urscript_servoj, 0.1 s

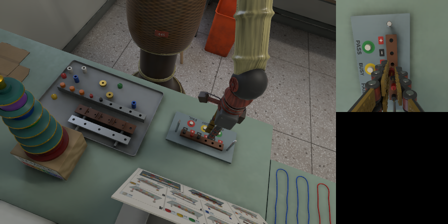R joints -18 43 28 70 0 40 -56, 667 213 92, -2 -1 -100, 96 -27 -1, 9. Torso joints 340. Base. Camera 1016 -1 743, -53 8 -84, -6 99 13
servoj([-0.3222, 0.7439, 0.4963, 1.2193, -0.0020, 0.6930, -0.9771])
rq_move(237)
set_torso([0.340])
set_base([0.000, 0.000, 0.0000])

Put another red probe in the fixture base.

servoj([-0.3195, 0.7768, 0.5096, 1.2058, 0.0003, 0.6513, -0.9806])
rq_move(255)
set_base([0.000, 0.000, 0.0001])
